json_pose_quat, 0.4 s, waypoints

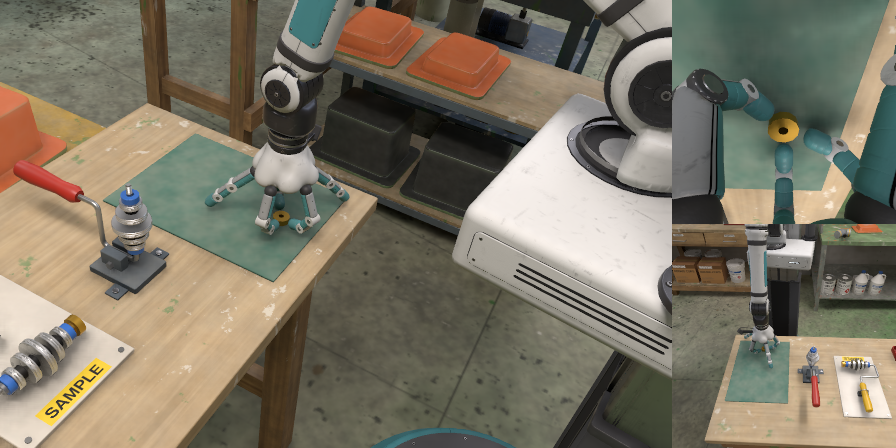R 503 44 8, 0 0 -100, -73 69 0, 38, tips 0 -27 132, 112 -36 130, 16 22 133, -16 22 132, -113 -37 129. Base. Camera 27 708 709, 37 -66 -65, -81 -57 12
{"arm": {"position": [0.503, 0.044, 0.008], "rotation": [0.002, 0.396, -0.918, 0.001], "gripper": 0.038, "thumb": [0.000, -0.027, 0.132], "index": [0.112, -0.036, 0.130], "middle": [0.016, 0.022, 0.133], "ring": [-0.016, 0.022, 0.132], "little": [-0.113, -0.037, 0.129]}, "base": [0.000, 0.000, 0.000]}

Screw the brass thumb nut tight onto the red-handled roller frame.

{"arm": {"position": [0.503, 0.044, 0.001], "rotation": [0.001, 0.395, -0.919, 0.001], "thumb": [0.000, -0.028, 0.132], "index": [0.112, -0.037, 0.130], "middle": [0.016, 0.022, 0.132], "little": [-0.112, -0.037, 0.130]}}
